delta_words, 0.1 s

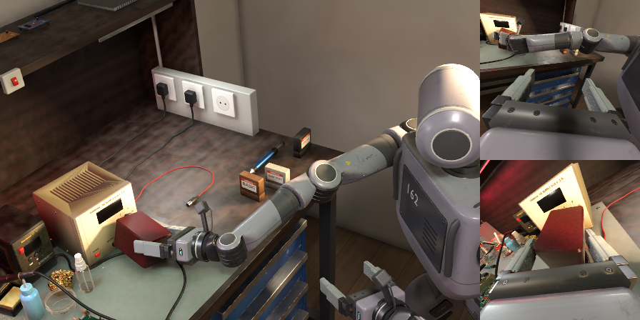R -278 931 1096, -91 12 39, 41 32 85, 94. L 149 891 894, -44 15 89, 90 5 44, 94. Camera 1001, -4 55 83, 100 8 0

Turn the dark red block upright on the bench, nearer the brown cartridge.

R left 4 down 6 away 11 cw 1 tipright 1 close 34 L left 1 away 1 tipaway 0
